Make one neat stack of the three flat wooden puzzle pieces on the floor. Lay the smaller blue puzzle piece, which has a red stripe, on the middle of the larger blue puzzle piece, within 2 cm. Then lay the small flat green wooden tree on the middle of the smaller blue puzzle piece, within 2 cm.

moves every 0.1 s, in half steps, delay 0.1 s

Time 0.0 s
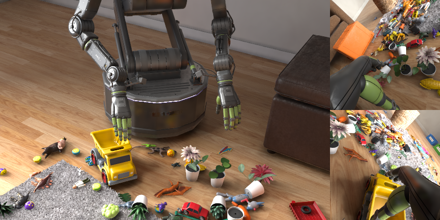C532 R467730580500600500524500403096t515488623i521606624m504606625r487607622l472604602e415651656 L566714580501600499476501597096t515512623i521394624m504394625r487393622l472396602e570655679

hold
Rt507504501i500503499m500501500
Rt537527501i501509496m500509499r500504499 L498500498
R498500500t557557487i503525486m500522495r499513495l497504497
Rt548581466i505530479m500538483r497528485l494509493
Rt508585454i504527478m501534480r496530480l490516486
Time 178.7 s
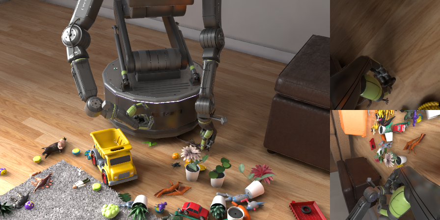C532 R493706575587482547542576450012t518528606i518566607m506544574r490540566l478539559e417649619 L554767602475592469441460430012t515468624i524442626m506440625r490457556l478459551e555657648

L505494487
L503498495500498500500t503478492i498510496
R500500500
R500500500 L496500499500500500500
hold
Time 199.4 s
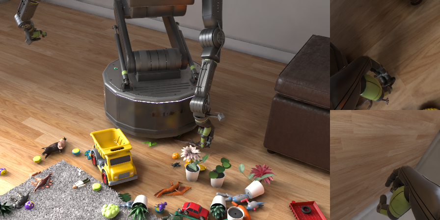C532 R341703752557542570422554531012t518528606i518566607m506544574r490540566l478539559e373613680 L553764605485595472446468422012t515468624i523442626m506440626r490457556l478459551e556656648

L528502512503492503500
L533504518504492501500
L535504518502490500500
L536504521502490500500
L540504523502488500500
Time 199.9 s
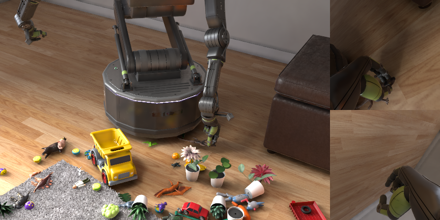C532 R341703752557542570422554531012t518528606i518566607m506544574r490540566l478539559e373613680 L562765609486595473453470417012t515468624i523442626m506440626r490457556l478459551e563657651

L542504524502488502500
L540504523502488500500
L534504524502488500500
L527506527502490498500
L519510527502490498500
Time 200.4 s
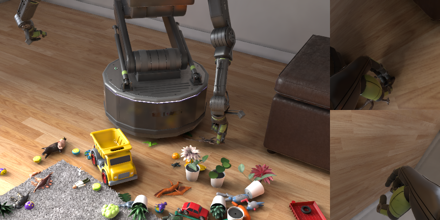C532 R341703752557542570422554531012t518528606i518566607m506544574r490540566l478539559e373613680 L572766616489596473463471412012t516468624i524441626m506441625r490457556l478459551e569658657

L513512525500490498500
L506510526501492496500
L501506523500494498500
L498502520500496498500e498510528
L498502520500496498500e491512531
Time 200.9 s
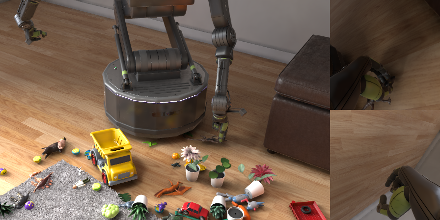C532 R341703752557542570422554531012t518528606i518566607m506544574r490540566l478539559e373613680 L574768622493596473469472409012t517468624i523441626m506441625r490457556l478459551e570660662

L493502515e488510526
L488500510500498498500e487508520
L485500503t498479492i498513495e485506511
L484500496e487504503
L483500494e486502499
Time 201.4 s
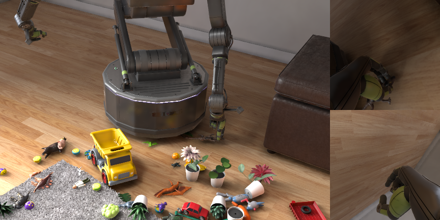C532 R341703752557542570422554531012t518528606i518566607m506544574r490540566l478539559e373613679 L571768624495596473471473408012t517468624i523441626m506441625r490457556l478459551e566662665

L483502494e486502497
L485502495e486500497
L483500492e486500499
L483500494e484500498
L485502495
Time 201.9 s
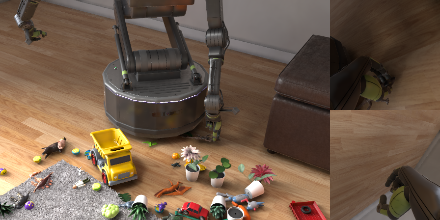C532 R341703752557542570422554531012t518528606i518566607m506544574r490540566l478539559e373613679 L566769623495596473471473408012t515468624i524442626m506440625r490457556l478459551e562662664

hold
L497500497
hold
hold
L490498490498508500500
L478496481498514500500
